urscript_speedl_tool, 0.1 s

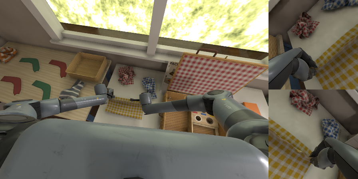R 72 801 269, -2 94 -34, 22 33 92, 0, tips 16 47 122, 24 53 126, 6 47 123, -14 43 56. L -207 802 326, -12 94 -32, -21 -34 -92, 0, tips 14 -43 122, 24 -54 124, 6 -52 123, -14 -43 57. Base. Head 6 63. Camera 1602, 0 89 46, 100 0 0

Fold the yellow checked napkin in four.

speedl(in_tool([0.004, 0.037, 0.013, 0.00, 0.00, 0.00]), a=5) # right
rq_move(255) # right
set_thumb([0.000, 0.000, 0.000]) # right
set_index([0.000, 0.000, 0.000]) # right
set_middle([0.000, 0.000, 0.000]) # right
set_ring([0.000, 0.000, 0.000]) # right
speedl(in_tool([0.002, -0.040, 0.016, -0.03, 0.02, 0.01]), a=5) # left
rq_move(255) # left
set_thumb([0.000, 0.000, 0.000]) # left
set_index([0.000, 0.000, 0.000]) # left
set_middle([0.000, 0.000, 0.000]) # left
set_ring([0.000, 0.000, 0.000]) # left
set_base([0.000, 0.000, 0.00])
set_head([0.00, 0.00])
